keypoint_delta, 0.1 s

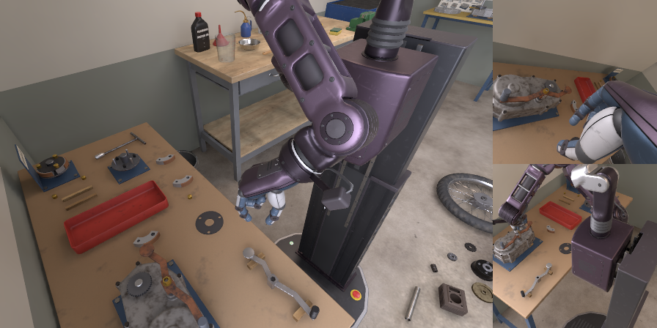R 16 348 259, -1 100 -3, -99 -1 17, 12, tips 12 22 105, 13 57 105, 5 36 63, -9 34 55, -18 33 50. Base. Camera 1490, -1 66 75, 100 1 0

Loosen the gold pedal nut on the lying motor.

R459535497492501495504501503t499500500i501500500m500499500r500500500l500500500 B500500500
